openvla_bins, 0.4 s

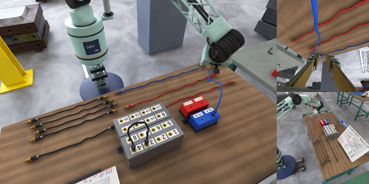R 397 -146 953, 17 11 98, -97 -18 18, 30. Base. Camera 721, -3 -68 -73

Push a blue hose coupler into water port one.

167 118 167 174 184 159 44 128 128 128
